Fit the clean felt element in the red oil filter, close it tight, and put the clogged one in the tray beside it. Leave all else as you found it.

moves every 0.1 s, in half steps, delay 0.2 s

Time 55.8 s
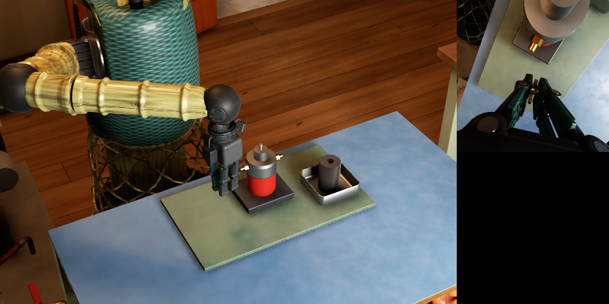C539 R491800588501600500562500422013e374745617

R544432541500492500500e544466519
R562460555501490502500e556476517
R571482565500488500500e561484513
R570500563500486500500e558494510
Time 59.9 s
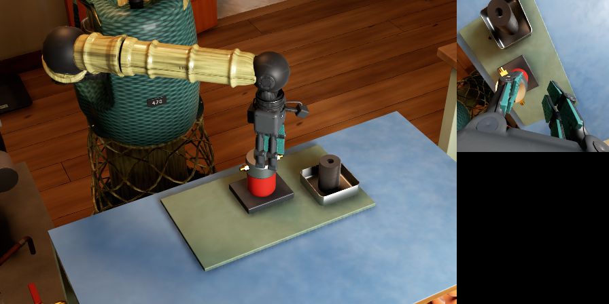C539 R517784594501600501469501405050e402730629

R427498522500488500500
R455502527502488499500
R488500539501488502500
R509500546501488502500
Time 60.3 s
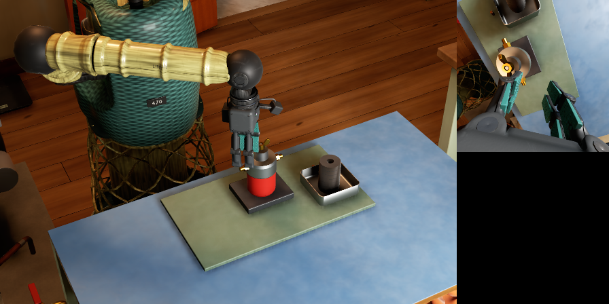C539 R502784597501600500478500403050e387728627

R521500543501488502500e512500502
R544500524502488499500e539508500
R568500503502490499500e568514499
R583502493500490500500e582516502
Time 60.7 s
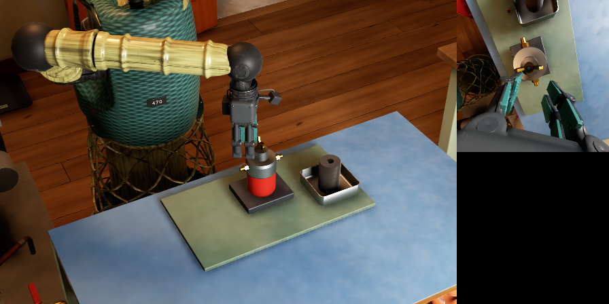C539 R504784605500600500485500401049e385726628

R582502491500488500500e583516504
R557502480500488500500e561518502
R527500466499490498500e533518496
R504500455499490498500e512518491
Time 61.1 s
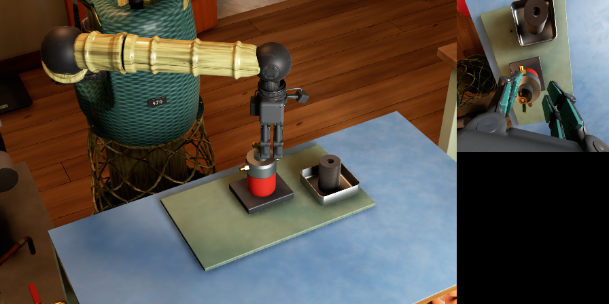C539 R521785604500600501495501400050e402729629

R493500455497490499500e501516491
R469500471497488499500
R442500489500488500500
R422498494500488500500
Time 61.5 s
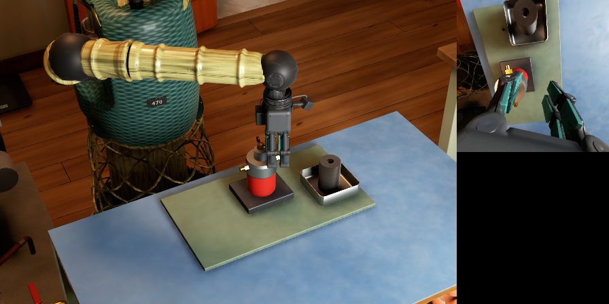C539 R522785596500600500503500400050e406733627

R422498494500488500500e422496488
R447500512500488500500e441500491
R474502532500490500500e467496498
R494500545501490502500e486492503
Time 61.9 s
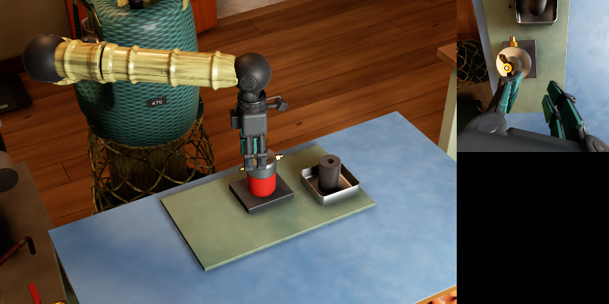C539 R506785595501600500512500401050e392732625

R508498546501488502500e499494503
R534500536500488500500e529498503
R564500526500488500500e561504506
R582502522501488502500e578508508
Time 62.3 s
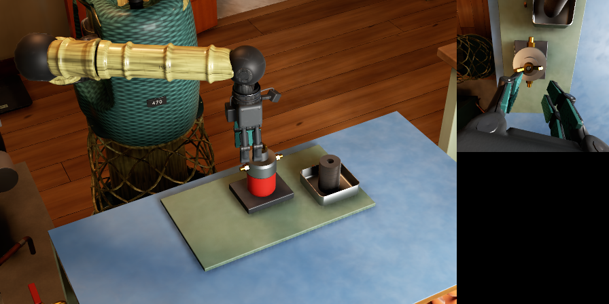C539 R506785603501600500520500402050e387731625

R583502521502488499500e579510510
R560500500502490499500e561512506
R535500475499490498500e541516501
R519500460499490498500e524518495
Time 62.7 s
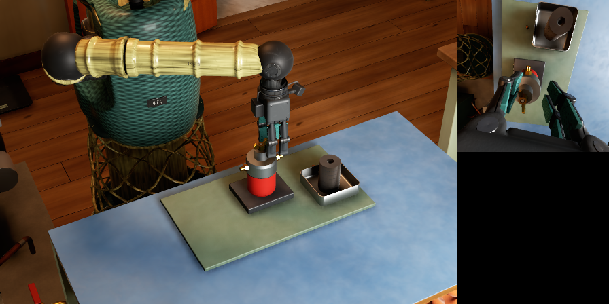C539 R522785607500600501529501404050e402732627

R509502458499488498500
R480500461499488498500
R448500467498490501500
R427498468498490501500e435502483
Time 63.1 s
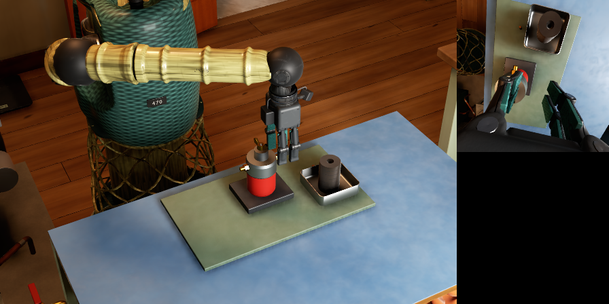C539 R526785601500600501535501406050e408736626

R428498470500488500500e433508481
R448500493500488500500
R468500521500488500500
R479498540500488500500
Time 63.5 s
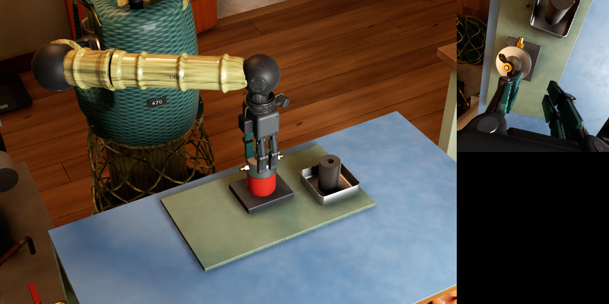C539 R511785593500600500544500410050e397737623

R490498545500488500500
R518500547501488502500e514498503
R552500546501490502500e547504505
R572502547501490502500e564502509
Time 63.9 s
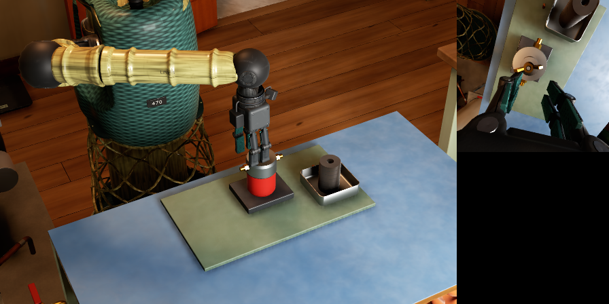C539 R508785600501600500551499414049e390735623

R571502545500488500500e565502511
R555500519502488499500
R541500488502490499500
R531500469499490498500
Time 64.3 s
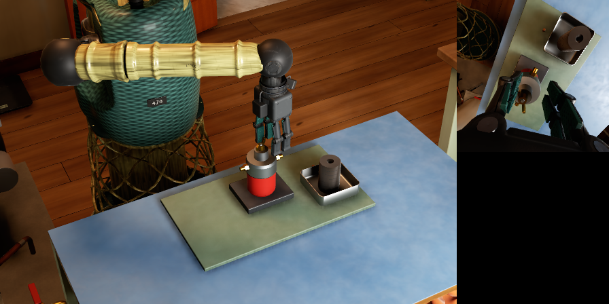C539 R522785610500600500559500419050e401735625

R524500463499488498500
R495500459500488500500
R461502451500490500500e467514483
R442500445499490498500e449514479
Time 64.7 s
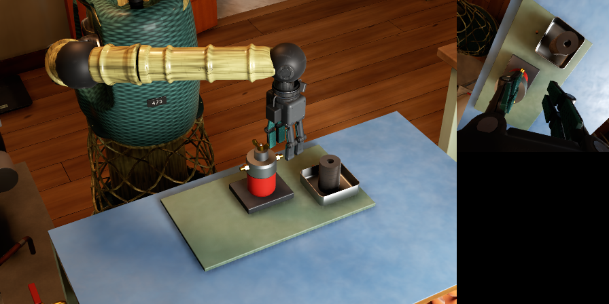C539 R528785604500600501565501424050e409738626

R441500448499488498500e450510481
R453500478500488500500e454504488
R461500511498488501500e458496493
R467500530498488501500e462494496
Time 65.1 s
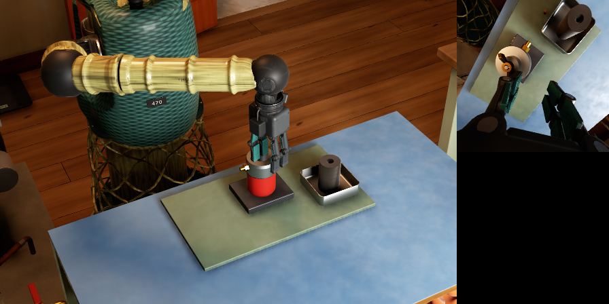C539 R516786593501600501571500430050e401740622

R476498537500490500500e469494497
R504500548501490502500e497494503
R533500556501488502500e525494509
R534500543
